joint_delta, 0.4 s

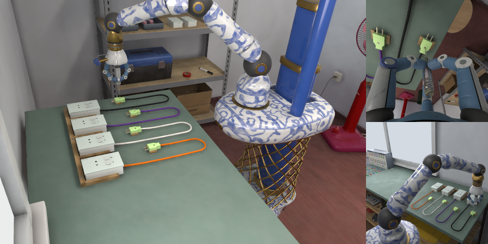R joints 18 42 -11 71 6 67 69, 572 -243 93, 0 -3 -100, -14 -99 3, 6, tips 0 -10 130, 9 5 130, -12 7 130. Torso joints 430. Base. Camera 831 964 686, -36 -76 -54, -92 40 5

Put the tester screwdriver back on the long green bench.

R526487546501468502304499t499511493i476497482m526486473 B500500500
